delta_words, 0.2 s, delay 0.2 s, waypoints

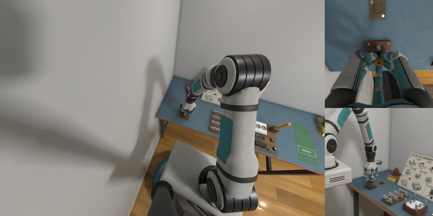R 187 822 438, 0 100 0, 24 0 -97, 21, tips 0 -19 147, 18 -6 148, 11 15 147, -11 15 148, -18 -6 147. Base. Camera 1738, 0 87 49, 100 0 0

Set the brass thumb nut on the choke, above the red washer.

R down 2 ccw 12 open 8t500495499i504498499m503504499r497503499l495498498 B499500500
